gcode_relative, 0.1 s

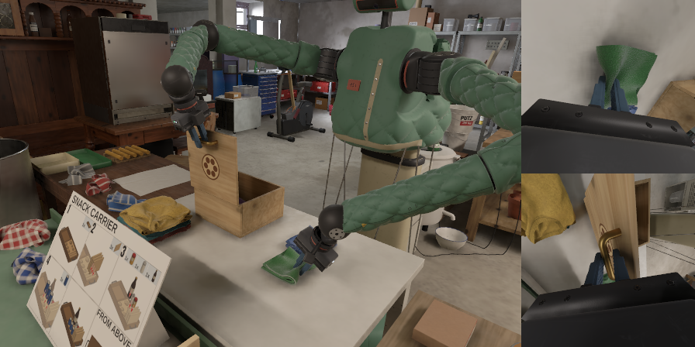R 785 -145 324, -38 -6 -92, -92 -12 38, 18. L 698 233 23, 6 -46 -89, 13 -88 46, 12. Camera 1325 798 616, -60 -72 -35, -77 63 2

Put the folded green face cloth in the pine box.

T1 G91 G1 X-0.1 Y0.3 Z0.1
T2 G91 G1 X0.0 Y-0.6 Z3.5 A0.2 B0.0 C0.0 S5.8
